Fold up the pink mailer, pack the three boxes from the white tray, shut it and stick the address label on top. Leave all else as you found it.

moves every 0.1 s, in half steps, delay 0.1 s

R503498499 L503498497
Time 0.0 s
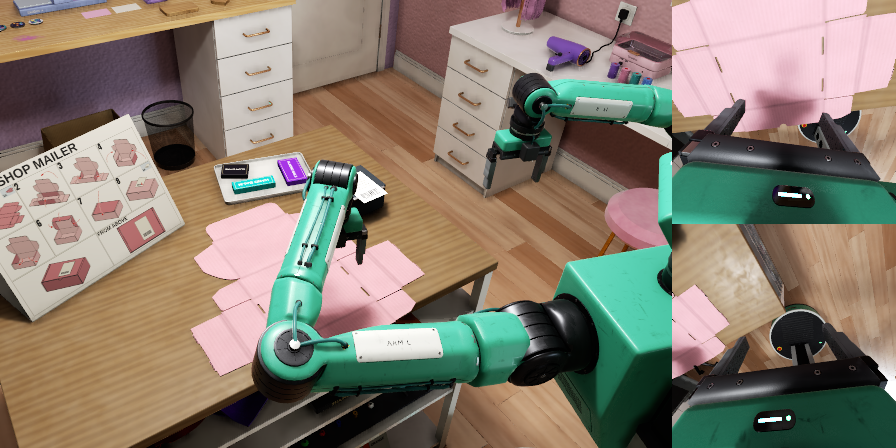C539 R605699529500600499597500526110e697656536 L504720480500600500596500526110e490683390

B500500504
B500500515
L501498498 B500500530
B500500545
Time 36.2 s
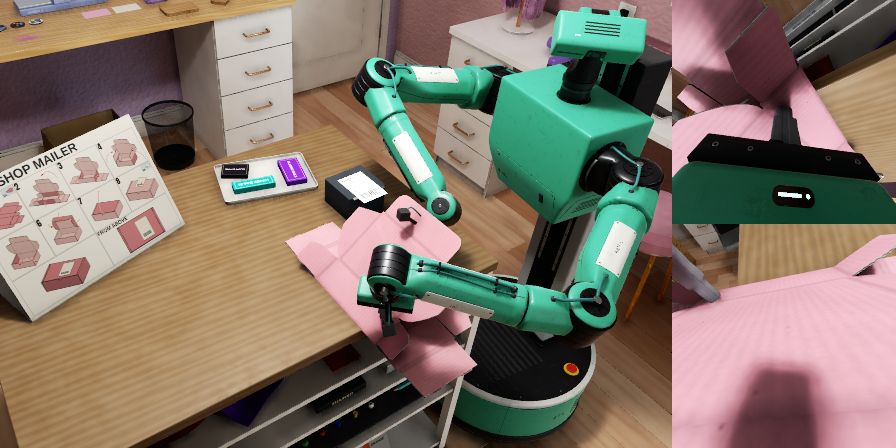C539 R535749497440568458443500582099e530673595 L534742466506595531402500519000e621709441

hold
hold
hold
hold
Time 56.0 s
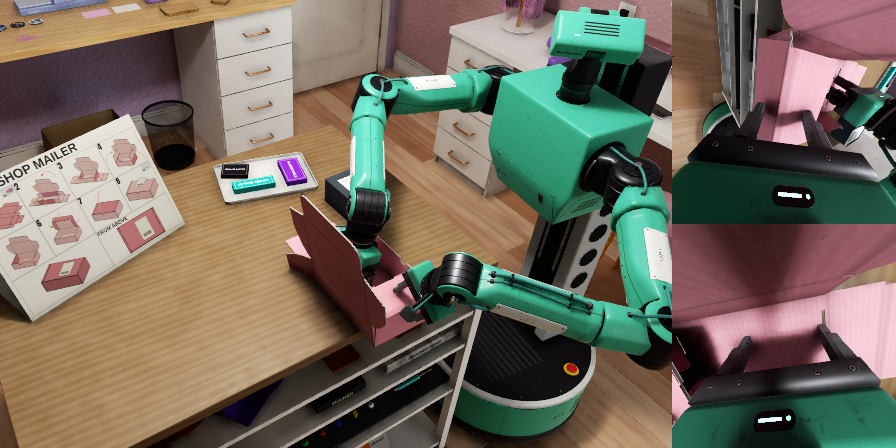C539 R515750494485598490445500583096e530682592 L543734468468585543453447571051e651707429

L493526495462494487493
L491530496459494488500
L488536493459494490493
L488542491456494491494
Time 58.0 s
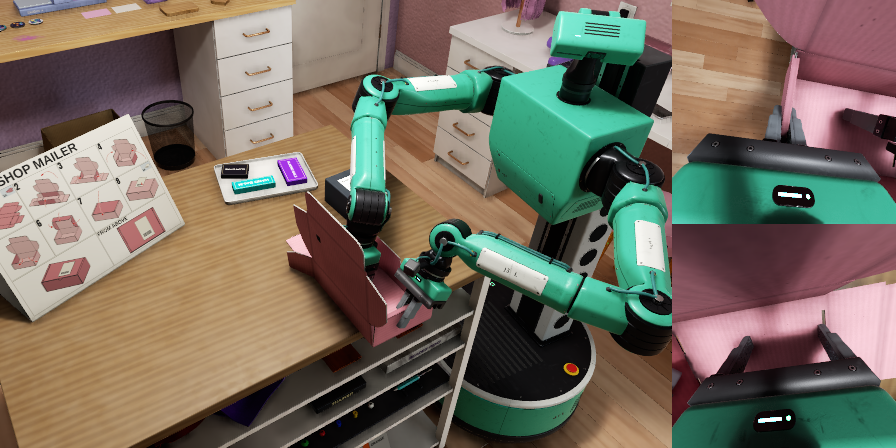C539 R514750495485598490445500584096e530682592 L540742461459587473445500584008e643699430

L484540487481498516500
L484552487484498513508
L484562487489496506500
L491548490491498501508
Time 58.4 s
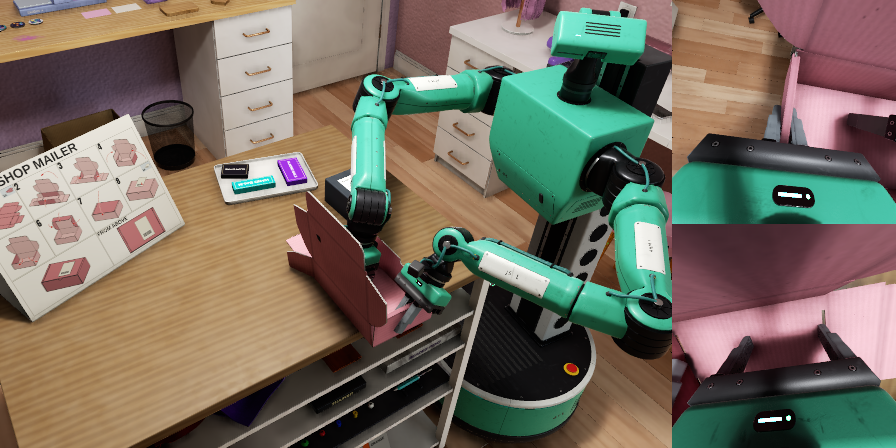C539 R514750495485598490445500584096e530682591 L538745460451580466445502584010e644702430

L491552490
L491550490491496501500
hold
hold
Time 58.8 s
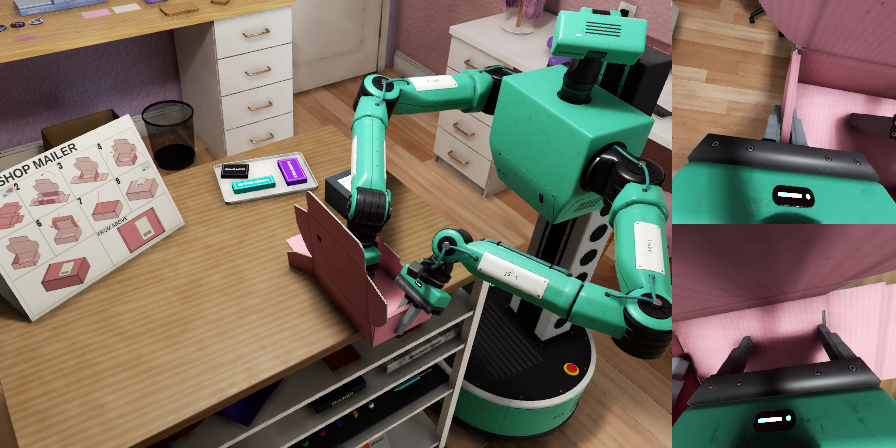C539 R514750495484598489445500584096e530683591 L538746460451581466445503584010e644702430

L489548489490496503510
L492546488486498499500
L493542484480496496512
L492538482475496497500
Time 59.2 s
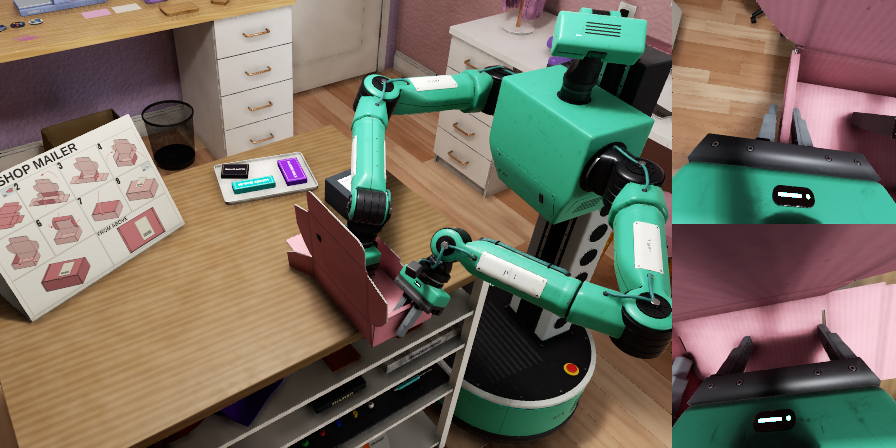C539 R514750495484598489445500584096e530683591 L539746459453581464446506584030e643702430

L489532483475496499500
L485518488e477498508
L483506493488496504500
L488508493
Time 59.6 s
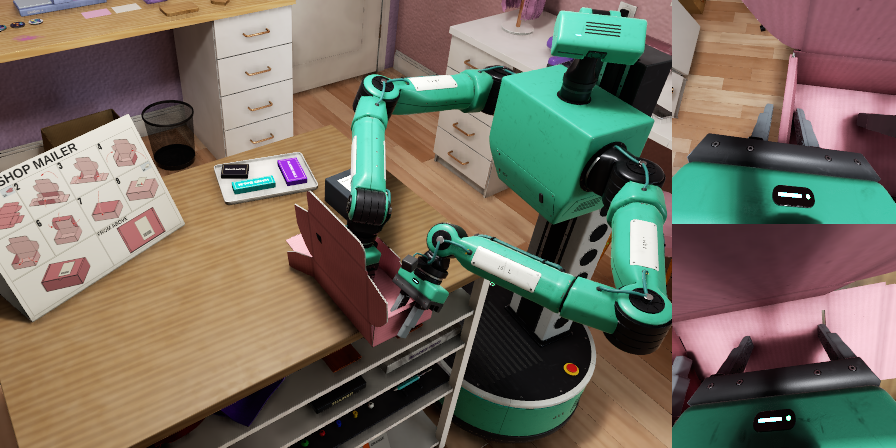C539 R514750495485598490445500584096e530682591 L538745459456579457447515583032e640700431

hold
hold
hold
R505496521496500494479 L496508499507498503495
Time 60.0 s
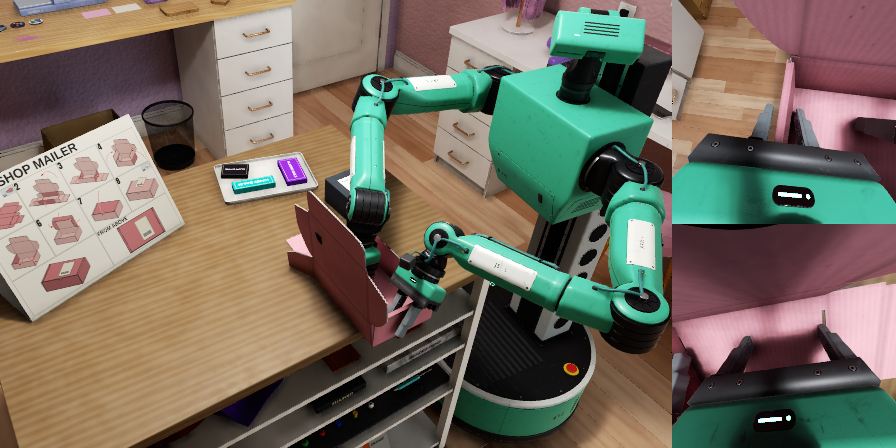C539 R514750495485598490445500584096e530682591 L537745458455577455446517582032e639700432

R505466543490504487460 L497502503518498503490
R490450565481510482463 L497498503522498504500
R476454579477516476460 L500490506522500504490
R464472585474518473470 L502490505514500503490
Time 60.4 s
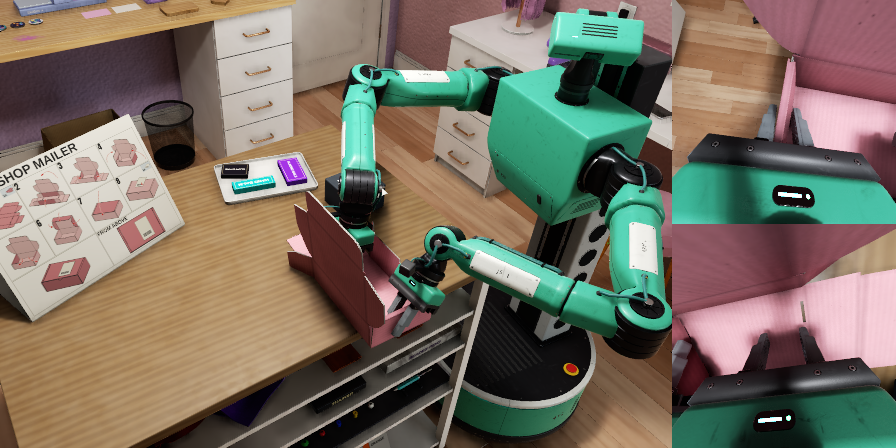C539 R513744504494598482451513586034e525680603 L536745459454582466445504584013e641701431

R459486587474518473476 L501496503506500502494
R454494585476516473500e479536614 L502500501
R448498576476516473500e487538598 L503498499
R445500553475518475500 L511496494
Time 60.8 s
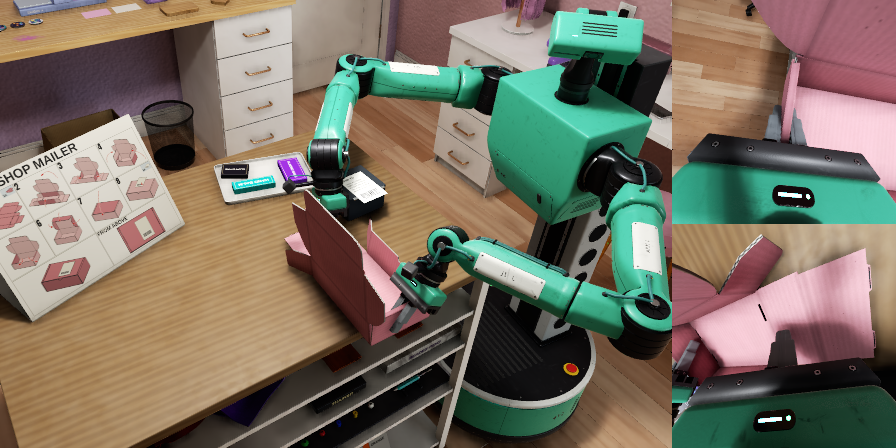C539 R503741521510593464467537587000e518685630 L536744459453583470445500584009e644701430

R440506528475518475500 L518496488500498500497
R437508490476516473500 L521498485
R436510460476516473500 L521500485
R442512439476518473500 L521500485
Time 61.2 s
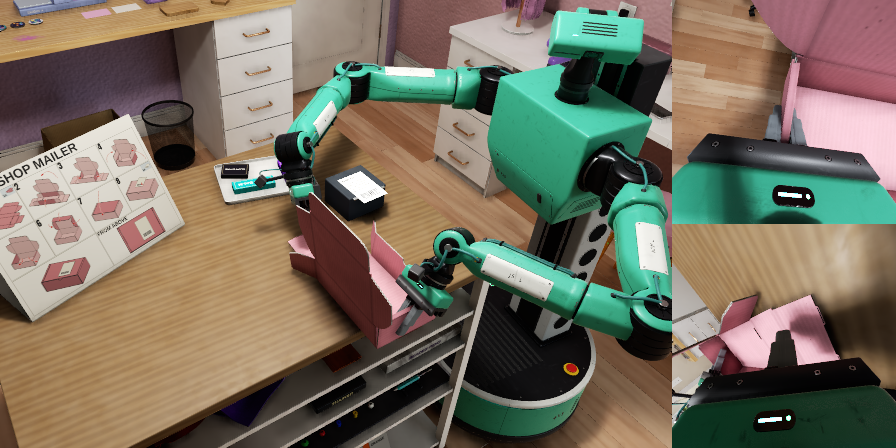C539 R490742524521581446487557581000e517695640 L540743456454583469445500583009e647701429

R445512431475518475500 L523498485
R453510422475518475500 L523498485
R465510413477516476500 L520498487
R501510406484510485500 L520498487500498500500
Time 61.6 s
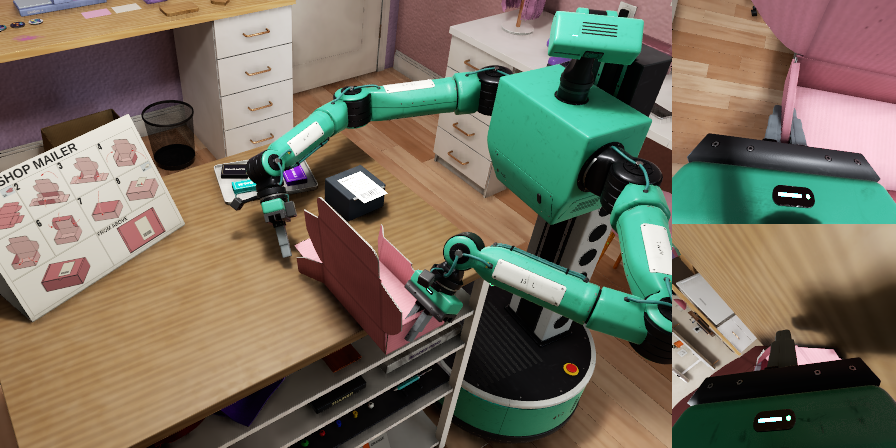C539 R478745509528566430510571570000e518706625 L544744453453583469445500583009e652701428

R537508405 L520500487
R568500432 L514500492
R578498471e496498516 L507500498
R559498519
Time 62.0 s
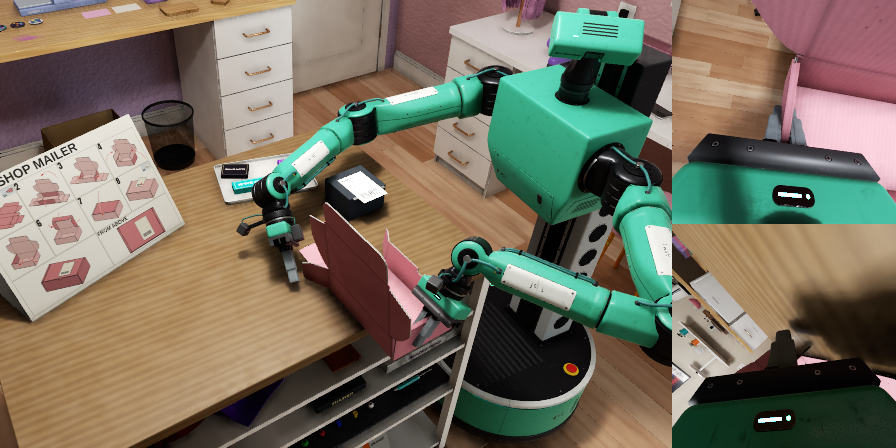C539 R487746492528561426515573566000e522710611 L547744450454583469444500583009e657701427

R539498550497500501500
R538500556501498509500
R551502546505494519500
R561500537511492528500
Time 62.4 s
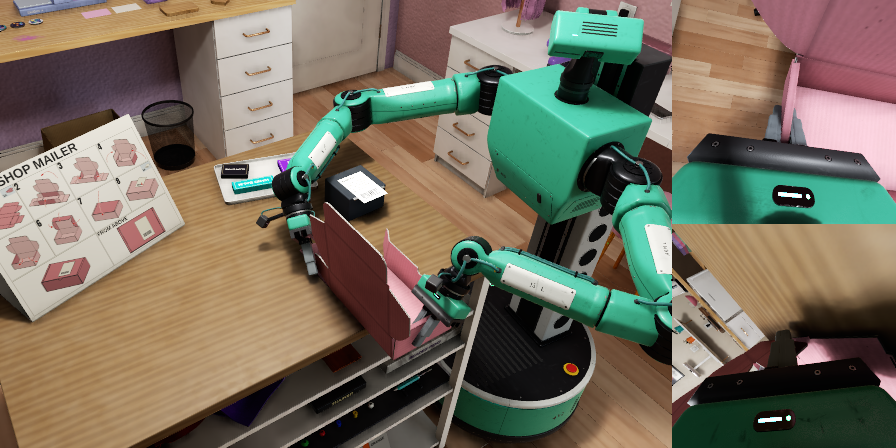C539 R496746500526563427511574567000e519709625 L547744450454583469444500583009e657701427

R561502530514492531500
R555500513512492535500
R552500494512490535500
R549500479512490535500e503446465 L499498502
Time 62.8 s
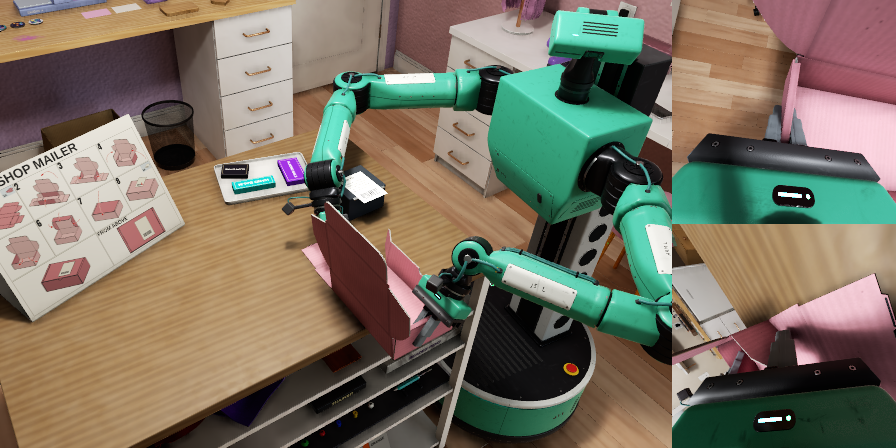C539 R509747504513573433489568573000e517699633 L547744450454583469445500583009e657701427

R547500469512490535500e507444449
R544498464512490535500e512446438 Le496496500
R537498461512488535500
R522496459512488535500
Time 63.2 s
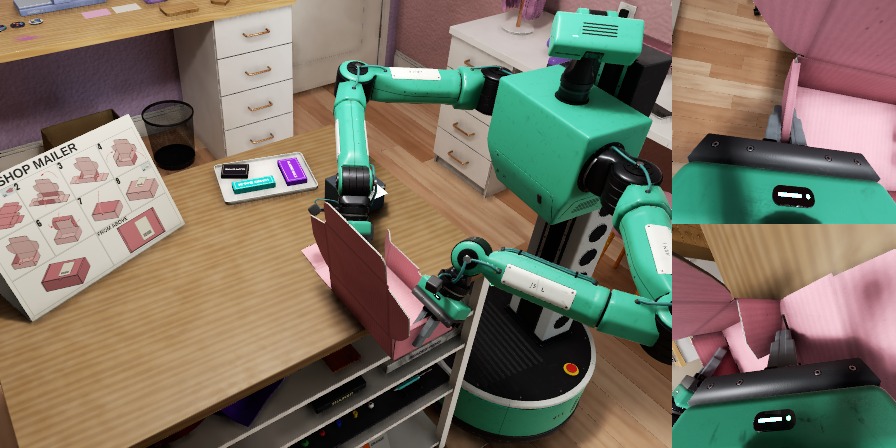C539 R518747497498581441468555577000e519687623 L547744450454583469445500583009e657701427

R508498458513490533500
R492496460516490530500
R482498463518490526500
R483498467516494519500
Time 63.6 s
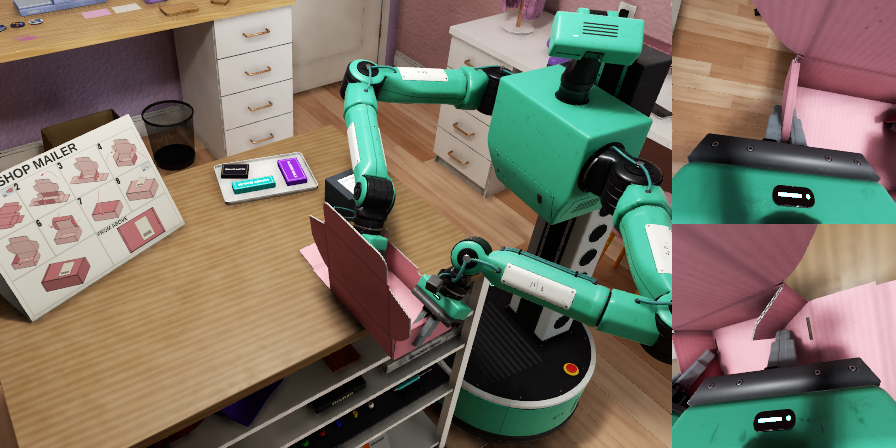C539 R518747488483585449450537578000e523680609 L547744450454583469444500583009e656700427

R489500472514498514500
R496498483508500507500
hold
hold
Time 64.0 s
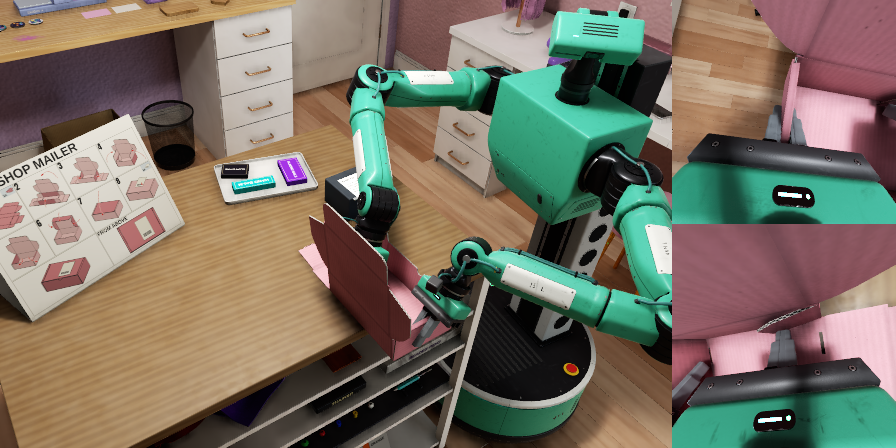C539 R516747483477587456446526580000e527678598 L547744450454583469444500583008e656700427

hold
hold
hold
L504496501
R499498502
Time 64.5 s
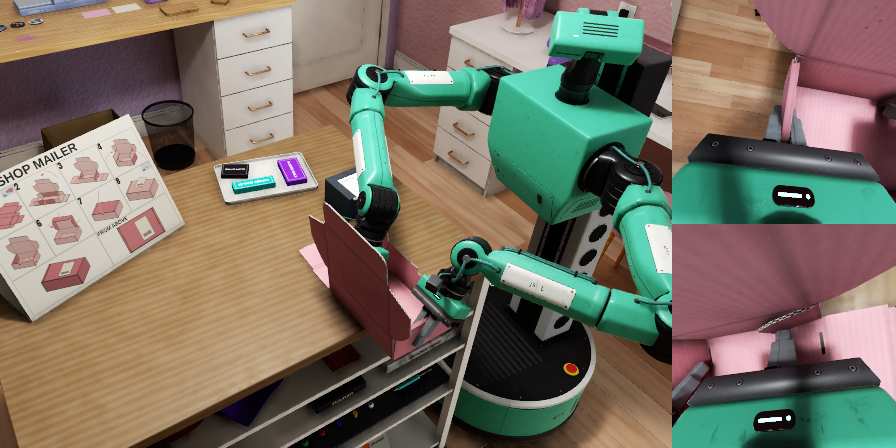C539 R516747483477587456446526580000e527678598 L547744450454583468444500583008e656700427

hold
hold
hold
R521460517506504491500
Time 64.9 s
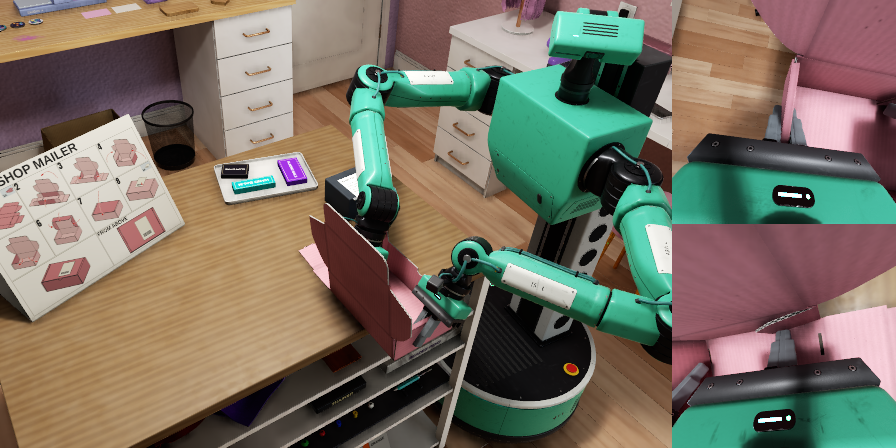C539 R516747483477587456446526580000e527678598 L547744450454583468444500583008e657700427

R543424532513508484500
R557406542514508480500
R563416548514508480500
R565434560514508480500e503456525
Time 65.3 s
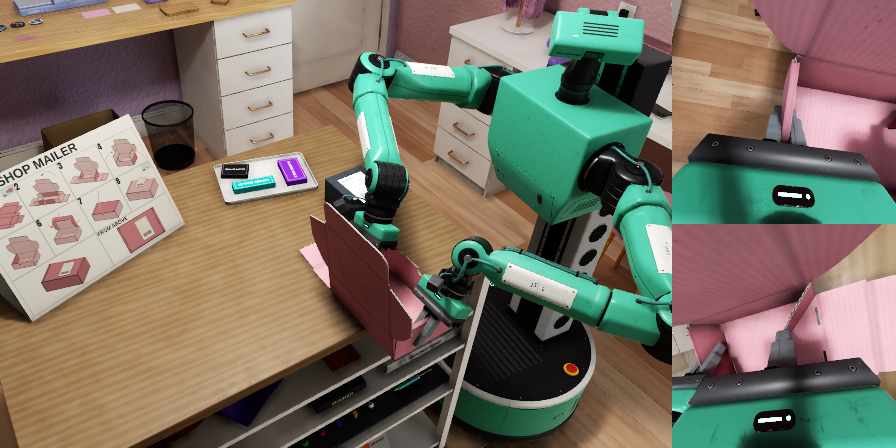C539 R525733489485592464453525585000e528671601 L548744450454583469444500583008e657700427

R569452570517508479500
R571472582517508479500
R568490589515508478500
R565508592515508478500
